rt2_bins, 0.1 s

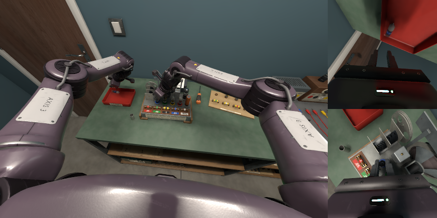R 594 102 110, 23 41 -88, 87 -49 0, 17. L 688 436 105, 24 69 -68, -94 0 -34, 26. Base. Camera 132 10 609, 60 6 -80, 11 -99 0

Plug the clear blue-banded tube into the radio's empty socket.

0 128 128 128 128 128 128 190 128 128 128 128 128 128 194 128 128 128
